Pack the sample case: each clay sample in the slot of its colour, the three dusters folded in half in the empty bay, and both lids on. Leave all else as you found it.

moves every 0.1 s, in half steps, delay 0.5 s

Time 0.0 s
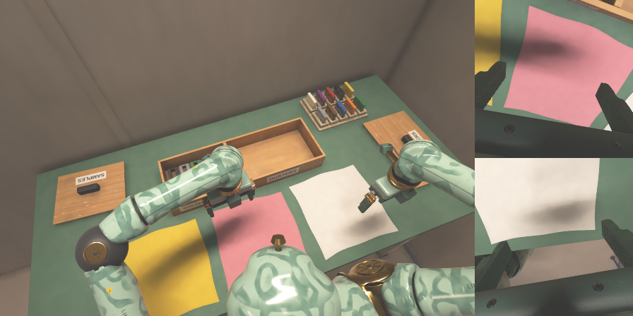C557 R590681329500600500592500540110e621609265 L487681327500600500592500539110e428631285

hold
R501494498 L501492498e504488495
R501480496e502484497 L501480496e509466484
R501464496502500501500e506468495 L502462494502500501500e514446478
R501450496e506456495 L501448496e516438475
R502444497e505450496 L501442498e518438476
R501450498e504452501 L500450500e516446479
R500458500e508456503 L500458500e512454484
R500460500e508458503 L498460499e511458486
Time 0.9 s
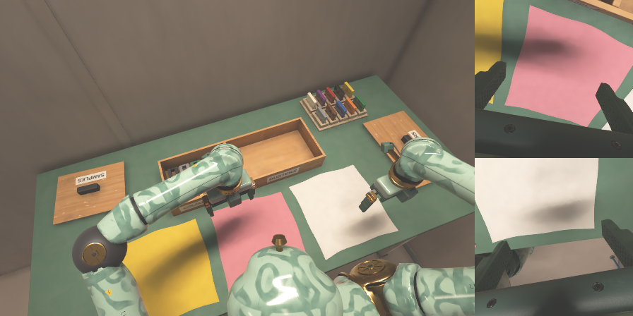C557 R591678329500600500592500540110e621607264 L487678327500600500592500539110e429627284

R500460500e508458503 L500462500e510460487
R500458500e506458505 L500460500e510460487
R499460502e507458508 L500462500e510462490
R499468502e510460513 L499470502e506468492
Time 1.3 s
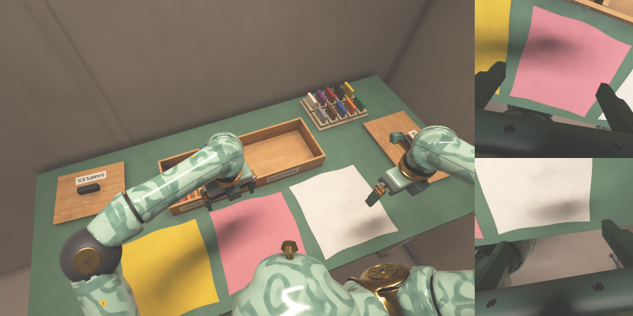C557 R591667328499600501592500540110e622598264 L487667327499600501592500539110e433615279

R499484502e509474514 L498486503e504480498
R499496502498500499500e504490508
L500502500498500499500
hold
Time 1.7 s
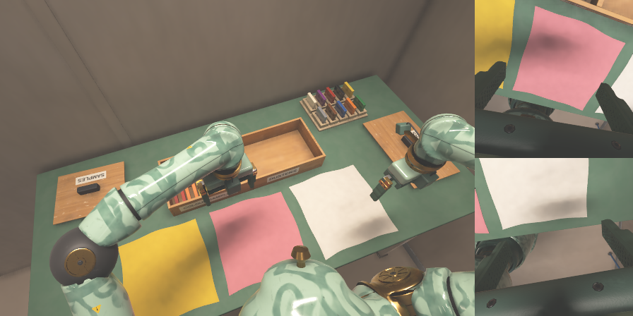C557 R591659328499600501592500539110e623589265 L487658327499600501592500539110e435606276

hold
R501498496
B499498503
B498495510
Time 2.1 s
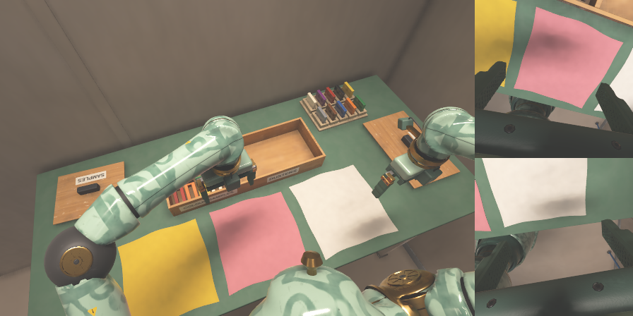C557 R591656329500600500592500540110e625583267 L487656327499600501592500539110e436602275

B497490519
B496485529
B495481538
L500498500 B494476547
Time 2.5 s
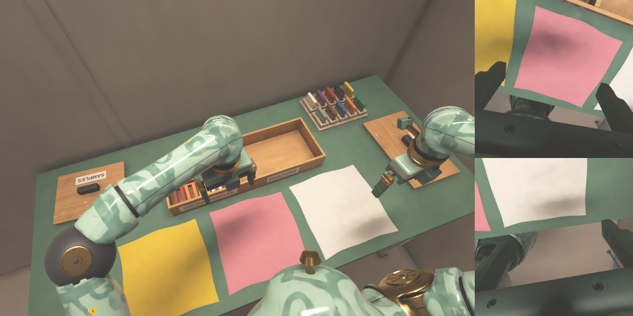C557 R590656329500600500592500540110e625583267 L487656327500600500592500539110e436602276

B493472555
B492468562
B491465568
B491462573
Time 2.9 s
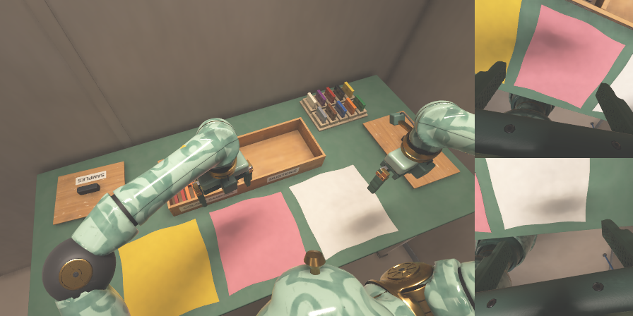C557 R588656333500600500589500546110e626583273 L485656325500600500589500545110e437602271

B491460577
B490458581
B490457583
R501498498502500501500 B490457584
